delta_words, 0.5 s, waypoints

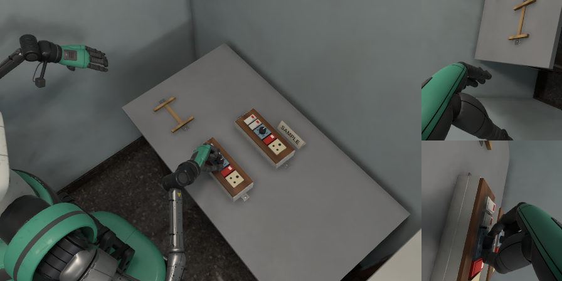R -22 1102 503, 75 66 10, -12 -2 99, 9, tips 15 31 124, 15 65 125, 7 45 65, -10 43 58, -22 41 53. L -477 987 822, 1 91 42, -100 0 1, 96, tips 15 12 123, 21 -106 124, 4 -106 125, -13 -107 122, -28 -104 102. Base. Camera 1169, -4 88 47, 100 5 0

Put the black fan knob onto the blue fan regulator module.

R down 3 close 9t501507499i501491498m500499501r500499500l500500500 L right 0 B500500500
